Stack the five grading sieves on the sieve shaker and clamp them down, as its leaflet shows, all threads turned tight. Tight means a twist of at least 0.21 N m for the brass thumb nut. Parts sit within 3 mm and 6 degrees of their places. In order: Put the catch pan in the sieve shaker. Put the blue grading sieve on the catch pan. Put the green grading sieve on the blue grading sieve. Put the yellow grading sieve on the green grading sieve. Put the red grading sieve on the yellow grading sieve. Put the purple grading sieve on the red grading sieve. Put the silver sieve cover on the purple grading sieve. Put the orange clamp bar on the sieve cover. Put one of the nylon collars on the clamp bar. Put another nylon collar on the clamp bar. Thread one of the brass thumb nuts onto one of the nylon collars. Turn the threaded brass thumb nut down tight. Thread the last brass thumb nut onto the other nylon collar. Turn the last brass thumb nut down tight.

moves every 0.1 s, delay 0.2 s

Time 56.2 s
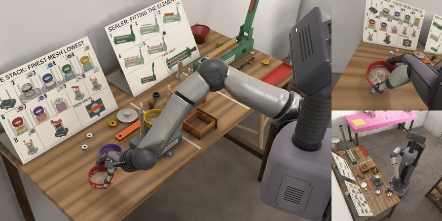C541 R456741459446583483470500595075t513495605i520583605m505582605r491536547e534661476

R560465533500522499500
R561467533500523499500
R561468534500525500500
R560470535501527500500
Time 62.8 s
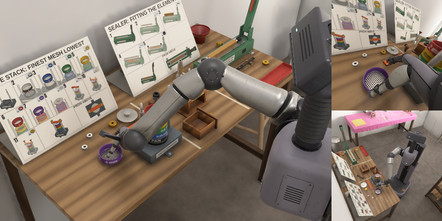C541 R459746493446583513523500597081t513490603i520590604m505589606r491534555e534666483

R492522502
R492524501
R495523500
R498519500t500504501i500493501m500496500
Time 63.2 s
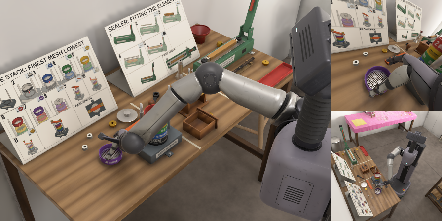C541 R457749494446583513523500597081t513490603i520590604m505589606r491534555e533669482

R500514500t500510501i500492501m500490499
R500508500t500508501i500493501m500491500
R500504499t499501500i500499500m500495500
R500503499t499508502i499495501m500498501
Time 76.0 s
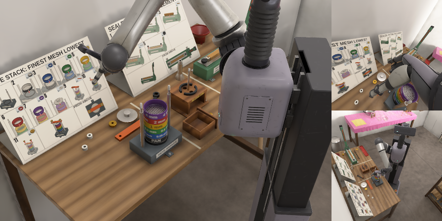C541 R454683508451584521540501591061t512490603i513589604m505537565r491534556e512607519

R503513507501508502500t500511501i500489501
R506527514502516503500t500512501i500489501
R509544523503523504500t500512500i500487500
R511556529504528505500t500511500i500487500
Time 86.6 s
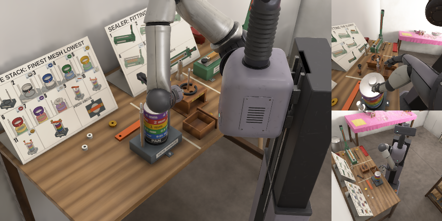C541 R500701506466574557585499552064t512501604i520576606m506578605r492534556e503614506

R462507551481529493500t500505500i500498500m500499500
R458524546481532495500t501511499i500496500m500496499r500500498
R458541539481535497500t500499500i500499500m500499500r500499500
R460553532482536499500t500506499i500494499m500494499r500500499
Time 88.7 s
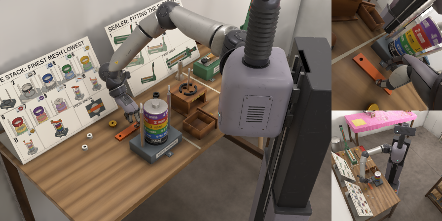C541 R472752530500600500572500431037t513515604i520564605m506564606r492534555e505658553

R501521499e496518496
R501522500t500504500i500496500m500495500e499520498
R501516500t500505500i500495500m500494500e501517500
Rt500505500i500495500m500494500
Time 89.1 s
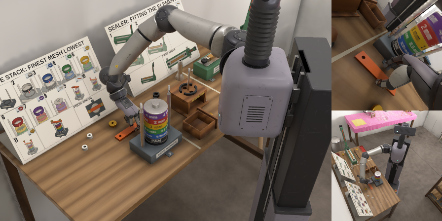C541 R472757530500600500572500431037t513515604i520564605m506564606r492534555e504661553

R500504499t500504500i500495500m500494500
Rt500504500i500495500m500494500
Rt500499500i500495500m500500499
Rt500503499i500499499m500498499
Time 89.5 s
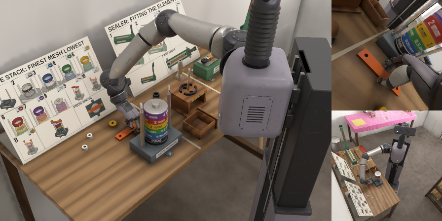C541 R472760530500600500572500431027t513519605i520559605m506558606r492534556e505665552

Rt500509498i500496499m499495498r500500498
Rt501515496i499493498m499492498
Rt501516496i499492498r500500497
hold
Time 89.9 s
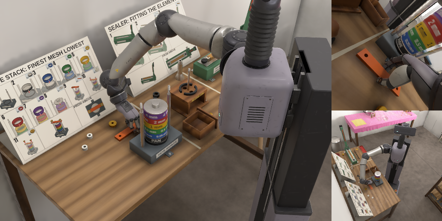C541 R472760530500600500572500431025t513520604i520557605m505557605r492534555e505665552

R500499500m500492497r500500498
R500491500r500500498
R501479500
R502461498r500500498
R504446496
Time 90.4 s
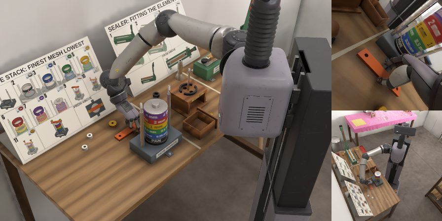C541 R472760530500600500572500431023t513521604i520557605m505556605r492534552e505665553

R506433493r500501498
R509426491
R512423488500501500500
R515422485r500501498
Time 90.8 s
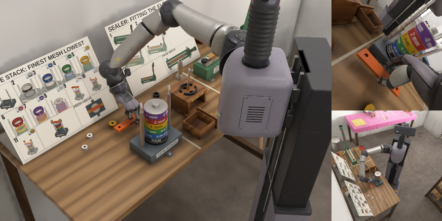C541 R473746529500600500572500431023t513521604i520556605m505556605r492534549e509656557

R518423482
R522425479500501499500
R527428475
R531434470500500499500
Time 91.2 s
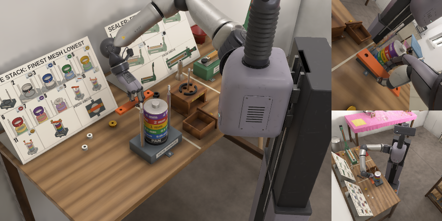C541 R476723525499600500572501430023t513520604i520556605m505556605r492536547e519645562

R536447466500499499500
R537462465
R532482470
R523497478499499500500
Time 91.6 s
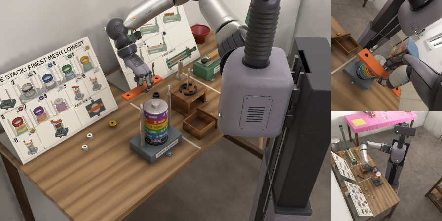C541 R485702517499600500571500430023t513520604i520556605m505556605r492536547e528638565

R514504487
hold
hold
R501500498
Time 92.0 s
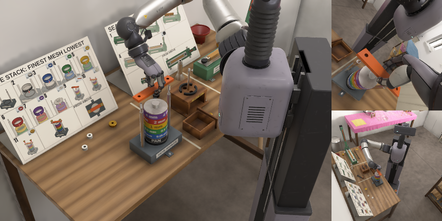C541 R493698510499600500572500431023t513520604i520556605m505556605r492536547e532637566

hold
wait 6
R501502498501499500500
R501504498
R501506498
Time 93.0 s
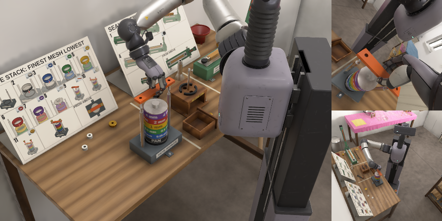C541 R494699509500600499572500431023t513520604i520556605m505556605r492536547e532637566

R500506498
R500507499
R500508499
R501506499
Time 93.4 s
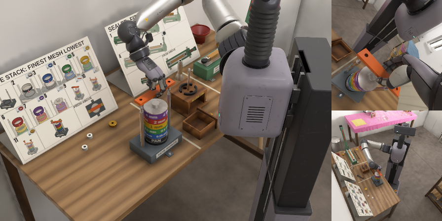C541 R494701509500600500573500431023t513520604i520556605m505556605r492536547e531637566

hold
hold
hold
hold
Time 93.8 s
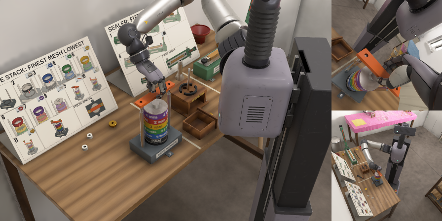C541 R494703509500600500573500431023t513520604i520556605m505556605r492536547e530638566

R500507499
R500514499
R500520499
R500521499t500512497i499494498m500495498
R500516499500500500500t500504499i500498499m500498499
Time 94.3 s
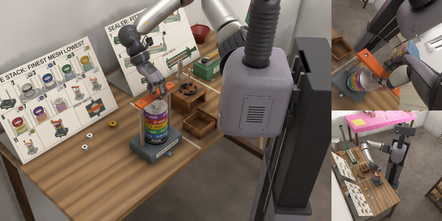C541 R494705509500600500573500431023t513520604i520556605m505556605r492536547e530638566

Rt500499500i500501500m500501500
Rt500498500i500502500m500502500
Rt500497500i500503500m500503500
Rt500496500i500504500m500504500
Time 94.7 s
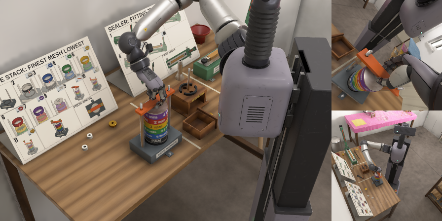C541 R494710509500600500573500431025t513519604i520557605m506557605r492536547e528639565

Rt500496500i500505500m500505500r500499504
Rt500498500
Rr500499505
Rr500499505
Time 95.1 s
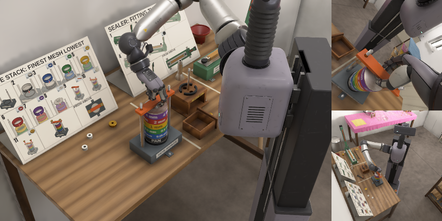C541 R494710509500600500573500431034t512515604i520562605m506562605r492535548e528640565

hold
R500497499t500504500i500497500m500496500r500500503
R500489499500498500500i500499500m500498500r500500501
R500480499500494500500t501509499i500497500m500496499r500500499
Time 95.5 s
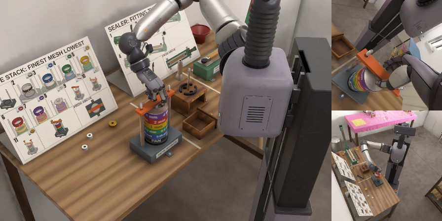C541 R494710509500600500573500431036t512515604i520563605m506564605r492534553e528640565

R497477498500484500500t500501500i500500501m500499500r500500501
R493479498501473499500t500505499i500497500m500496499r500500499
R486482498501464499500t500498500i500498500m500500501r500500501
R480486498500460499500t500503500i500497500m500498500
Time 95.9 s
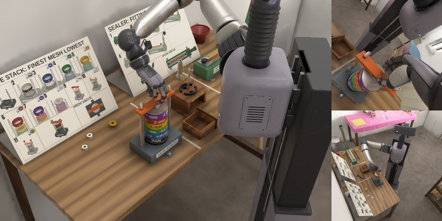C541 R494706509500600500577500436027t513521604i520561605m506560605r492534555e528638565

R474489498500458500500t500497501i500500501m500501501
R470494499499457500500i500501500
R467500498500457500500i500501500
R464506498500457500500t500499500
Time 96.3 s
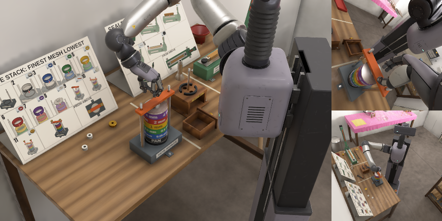C541 R488701509500600500595500470025t513522604i520559606m506559605r492534555e518633557

R462514497500457500500
R461521497500457500500
R460528496500457500500
R459534495501457501500
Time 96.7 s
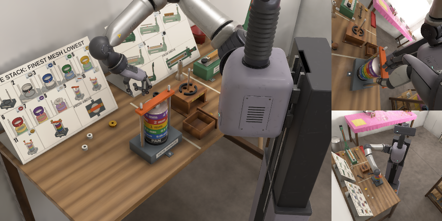C541 R478702509500600500599500515028t513519604i520560606m506559606r492534556e507632546

R457540495500457501500
R456544494500457501500
R455548494500457501500
R455550494500457501500
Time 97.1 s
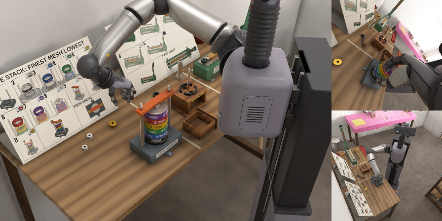C541 R467711508501600500585499552028t513519604i520560606m506559606r492534556e497637535

R454551495500457501500
R454552495500457501500
R455552495500457501500
R457551495500457501500
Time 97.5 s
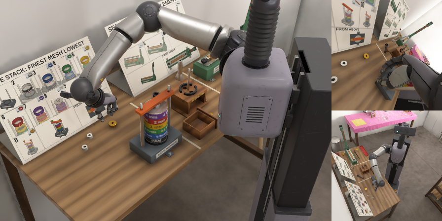C541 R451727506501600500549500587028t513519604i520560606m506559606r492534556e490646525

R461548495500458501500
R467543496500459501500
R476533497500466502500
R485522498500474502500
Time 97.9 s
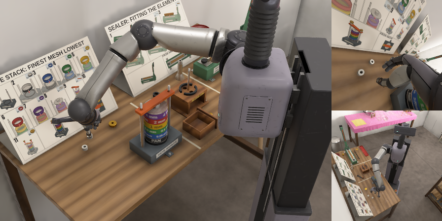C541 R439741505502600500511500599028t513519604i520560606m506559606r492534556e486657517

R493512499500484502500
R498505499
hold
hold
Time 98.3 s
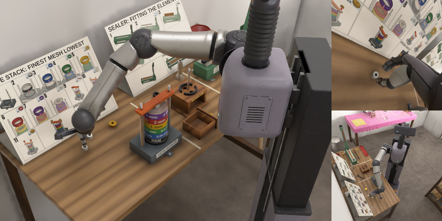C541 R431752504501600500475500597028t513519604i520560606m506559606r492534556e486661515

hold
R500507500
R500515501499500500500
R500521501
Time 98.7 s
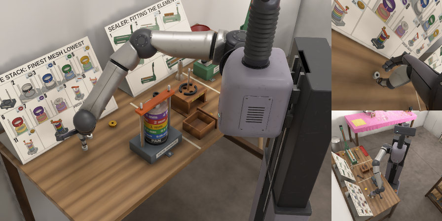C541 R431752504500600500472500596028t513519604i520560606m506559606r492534556e486661515

R500521500t500504500i500495500m500495500
R501516499t500505500i500494500m500494500
R501509499i500494500m500494500
Rt500504500i500494500m500495500
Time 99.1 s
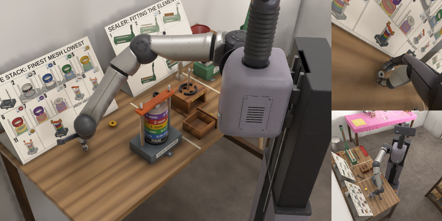C541 R431758505500600500472501596024t513521604i520558606m506557606r492534556e486665514

Rt500504500
Rt500499500i500498499m500499499
Rt500505498i500497498m499497498r500500499
Rt501510497i499495498m499494497r500500497
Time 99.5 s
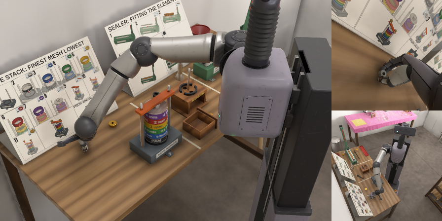C541 R431760505500600500472500596015t513524605i520552606m506552606r492534556e486667514

Rt501515496i499494499m499493498
Rt501513496i499494499m500494498
Rt501513496i499494498m500493498r500500498
R501498499t500508498i499496499m500495498r500500498
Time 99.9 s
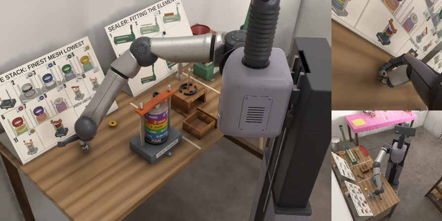C541 R431760505500600499472501596013t513526604i520550605m505551605r492534553e486667514

R501490499r500500498
R502479499500501501500r500500498
R508467499500503501500r500500498
R517458498500506500500
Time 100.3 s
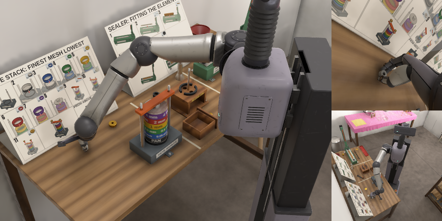C541 R431759504500600499472501596013t513525604i520550605m505551605r492534551e486667514

R529449496500508500500r500501498
R538442495500509499500
R544438495501509499500t501510497m500494498
R547436494501509499500t501511497i499495498r500501499
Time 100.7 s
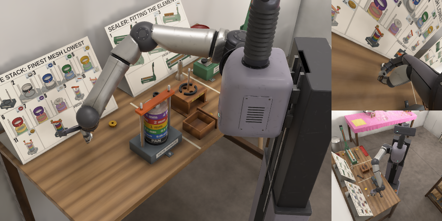C541 R436746504499600499477501597013t513525604i520550605m505551605r492534548e486657518

R549435494501509500500
R549435493500510500500m500494497r500501499
R550436493500511499500
R551437493500512499500
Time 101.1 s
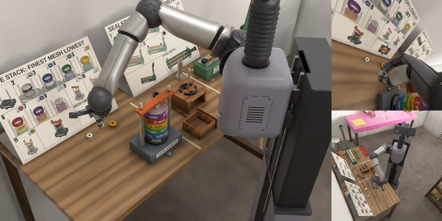C541 R450727502499600500487500599012t513525604i519550605m505551606r492536547e491641525

R553439493500514499500t501512496m500493497
R554441492501516499500t501513496i499495498
R554450491501518499500
R551462491501519499500e518481508
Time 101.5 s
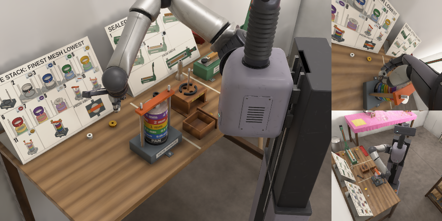C541 R465708500499600499499501600012t513526604i519550605m505551605r492536547e499628531

R541481492501517499500
R530496494500513499500
R518503497500509499500
Rt500511497i500496499m499494498
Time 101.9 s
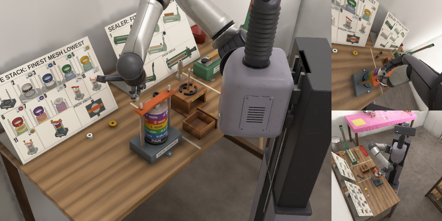C541 R480697498499600500518500598012t513526604i519550605m506551605r492536547e505621533

Rt500509497i500497499m499495498
hold
Rt501509498
hold
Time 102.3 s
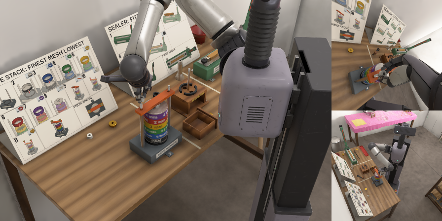C541 R483698498500600500524500597013t512526604i520550605m505551605r492536547e505621534

hold
hold
hold
hold
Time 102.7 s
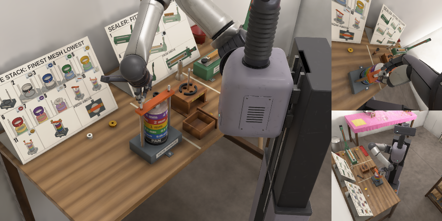C541 R483698498500600500524500597013t512525604i520550605m505551605r492536547e505621534

hold
R500503499
R499506499
R499508499
R499508499
R500507499
R500508499
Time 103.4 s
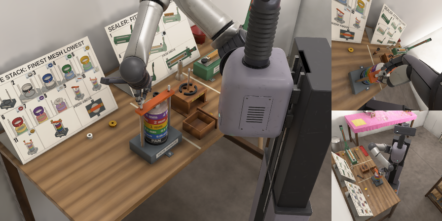C541 R482700498500600500524500597013t512525604i520550605m505551605r492536547e505621533

R501511499
R501514499
R501515499
R500515499t500507498i500498499m500496498
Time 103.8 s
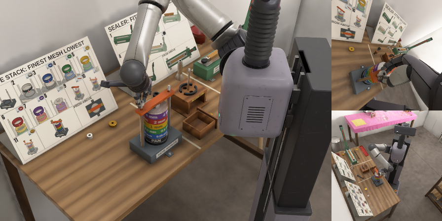C541 R482703498500600500524500597013t512525604i520550605m505551605r492536547e503622533

R500511499t500502500i500499500m500499500
R500507499t500499500i500501500m500501500
Rt500498500i500502500m500502500
R501500499t500497500i500503500m500503500
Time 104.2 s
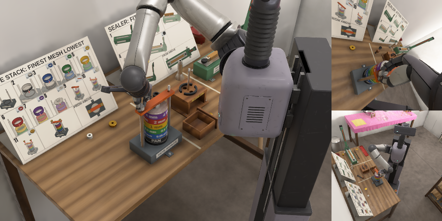C541 R482707498500600500524500597014t512525605i520551605m505552606r492536547e502624532

Rt500496500i500505500m500504500
Rt500495500i500507500m500508500r500499504
Rt500497500
Rm500503500r500499504
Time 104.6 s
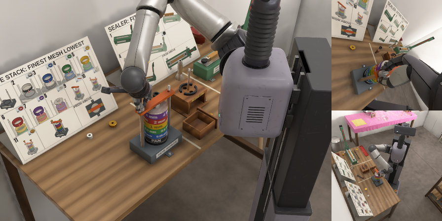C541 R482708498500600500524500597022t512521605i520555605m505555605r492536547e501625532

Rr500499505
hold
R500497499r500499503
R500487499r500500502
